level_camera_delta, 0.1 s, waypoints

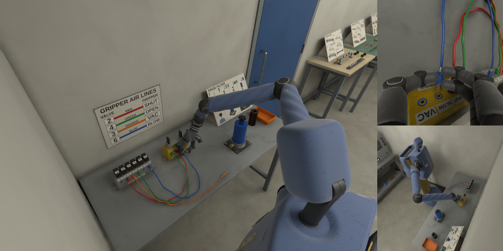R -46 1045 967, -38 87 -32, -67 -50 -56, 4, tips 0 -15 159, 15 11 162, -15 13 160. Base. Camera 1098, -1 64 77, 100 1 0

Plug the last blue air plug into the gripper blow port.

R487497524504494503496t500517489i500484490m500487493 B500500500
